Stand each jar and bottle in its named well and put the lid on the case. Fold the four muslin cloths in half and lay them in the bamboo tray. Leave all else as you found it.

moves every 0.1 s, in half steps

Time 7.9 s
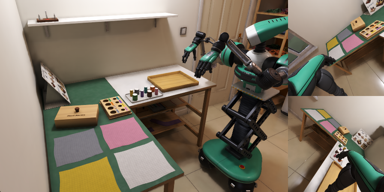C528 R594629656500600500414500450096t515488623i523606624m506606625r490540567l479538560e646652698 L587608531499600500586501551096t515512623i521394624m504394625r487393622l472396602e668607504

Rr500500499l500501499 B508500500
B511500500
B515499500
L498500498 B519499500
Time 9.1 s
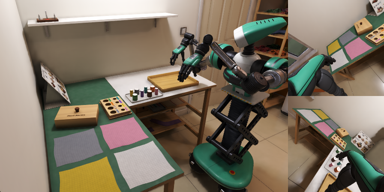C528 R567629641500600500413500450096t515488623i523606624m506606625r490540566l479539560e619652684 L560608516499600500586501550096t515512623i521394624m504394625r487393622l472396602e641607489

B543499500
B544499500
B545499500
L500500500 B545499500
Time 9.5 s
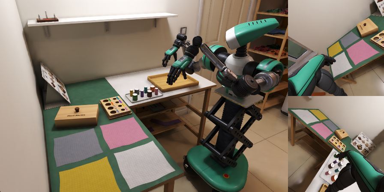C528 R549629631500600500413500450096t515488623i523606624m506606625r490540566l479539560e603652675 L541608506499600500586501551096t515512623i521394624m504394625r487393622l472396602e625607480

B546498499
B546498499
B545499500
B544499500
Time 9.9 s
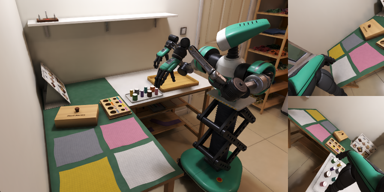C528 R532629622500600500413500450096t515488623i523606624m506606625r490540566l479539560e586652666 L524609497499600500586501550096t515512623i521394624m504394625r487393622l472396602e608607471

B543499500
B542499500
B539499500
B537499500
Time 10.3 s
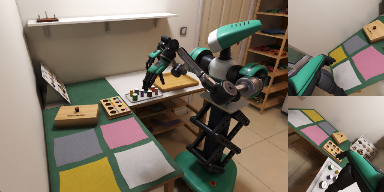C528 R517629614500600500413500450096t515488623i523606624m506606625r490540566l479539560e571652657 L509609489499600500586501550096t515512623i521394624m504394625r487393622l472396602e593607463

B535499500
B533499500
B530499500
B527499499
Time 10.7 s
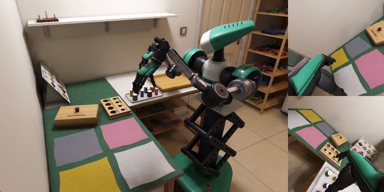C528 R505629607500600500413500450096t515488623i523606624m506606625r490540566l479539560e559652650 L497609482499600500586501550096t515512623i521394624m504394625r487393622l472396602e581607456

B523499499
B520500500
B516500500
B512500500
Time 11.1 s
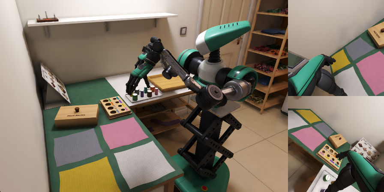C528 R498629603500600500413500450096t515488623i523606624m506606625r490540566l479539560e551652646 L490609478499600500586501550096t515512623i521394624m504394625r487393622l472396602e573607452

B508500500
B505500500
hold
hold
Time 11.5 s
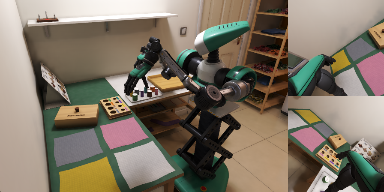C528 R497629603500600500413500450096t515488623i523606624m506606625r490540566l479539560e549652645 L489609478499600500586501550096t515512623i521394624m504394625r487393622l472396602e571607451

hold
R494510509500502500500t500505501i500491501m500494500e517502506
R484526519500506500500t500511501i500486501m500489500e534504511
R473542531500510500500t500511501i501486500m500488500e552504517
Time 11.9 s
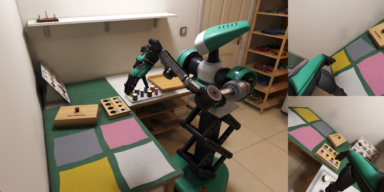C528 R495633605500600500412500453085t515496624i523594625m506598625r490540566l479539560e553653646 L489609478499600500586501550096t515512623i521394624m504394625r487393622l472396602e571607451

R467552540500512500500t500513500i501489500m500488500e562500519
R464556548500514500500t500512500i500488500m500488500e562498517
R461560549500516502500t500512500i500488500m500488500
R459562549502516502500t500512500i500495500m500488500
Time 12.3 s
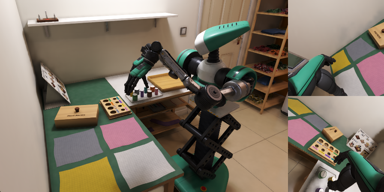C528 R487645615501600499408500462056t515510624i524579625m506583625r490540566l479539560e564653649 L489608478499600500586501550096t515512623i521394624m504394625r487393622l472396602e571607451

R460564547502516502500t500504500i500496500m500495500
R460564547502516502500t500503500m500495500
R460564547500516502500t500498500i500499500m500499500
R462564547500514500500t500507499i500497499m500496499r500500499l500500499
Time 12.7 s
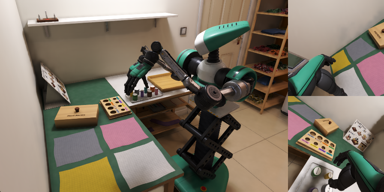C528 R479657624500600500404500471048t515514624i524577625m506577625r490540566l479539560e569657647 L489608478499600500586501550096t515512623i521394624m504394625r487393622l472396602e571607451

R465568544502514500500t500502500i500499500m500499500r499500500
R473572533502512502500t500505500i500498500m500497500r500500499
R481572523500510502500t500500501i500501500m500501500r500500501
R489560512
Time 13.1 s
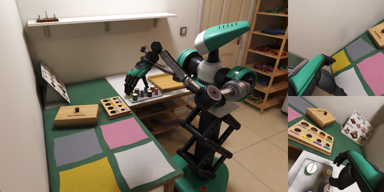C528 R473673632500600500402500480042t515518625i524576625m506576625r490540566l479539559e572660645 L489608478499600500586501550096t515512623i521394624m504394625r487393622l472396602e571607451

R494544507502504500500t500499500i500501500
R500522502
R500506500
Rr500500499
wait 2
Rl500500501
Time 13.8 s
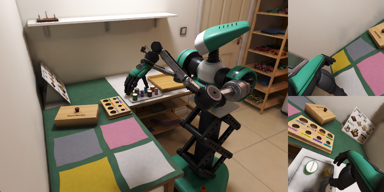C528 R473678632500600500402500481044t515518624i524576625m506577625r490540566l479539560e574661644 L489608478499600500586501550096t515512623i521394624m504394625r487393622l472396602e571607451

hold
hold
R500498500
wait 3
R500506498e504498503
R498512498498500502500e506498501
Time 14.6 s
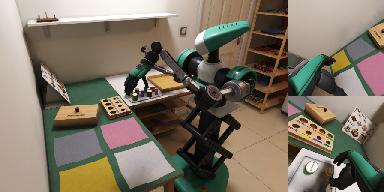C528 R472678632500600500402500481044t515518624i524576625m506577625r490540566l478539560e574661644 L489608478499600500586501550096t515512623i521394624m504394625r487393622l472396602e571607451

R498520498
R498524498
R500528498
R500526500
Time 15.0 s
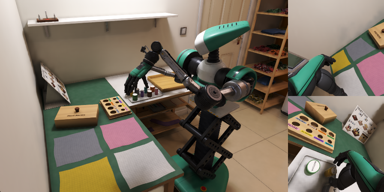C528 R472684632500600499402500481044t515518624i524576625m506577625r490540566l478539560e575662643 L489608478499600500586501550096t515512623i521394624m504394625r487393622l472396602e571607451

R500522500
R500516500
hold
hold
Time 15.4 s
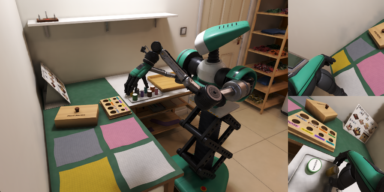C528 R472686632500600499402499481044t515518624i524576625m506577625r490540566l478539560e576662642 L489608478499600500586501550096t515512623i521394624m504394625r487393622l472396602e571607451

hold
Rt500505500i500496500m500496500
R500500500
Rt500505500i500496500m500496500
Rt500504500i500496500m500496500
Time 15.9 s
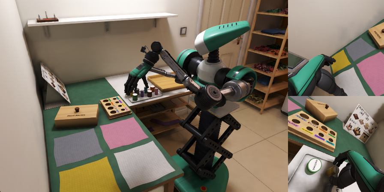C528 R472687632500600499402499481036t515522624i524572625m506573625r490540566l478539560e576662642 L489608478499600500586501550096t515512623i521394624m504394625r487393622l472396602e571607451

Rt500504500i500496500m500496500
Rt500504500i500496500m500496500
Rt500504500i500496500m500496500
Rt500504500i500496500m500496500
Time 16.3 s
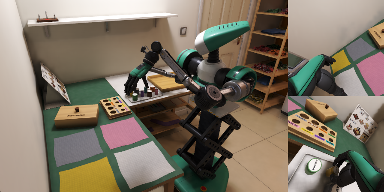C528 R472687632500600499402499481025t515527625i524567625m506567625r490540566l478539560e576662642 L489608478499600500586501550096t515512623i521394624m504394625r487393622l472396602e571607451

Rt500505500i500496500m500496500
Rt499505500i500496500m500499500
Rt499499500i500496500m500501500
Rt500504499i500499500m500498500
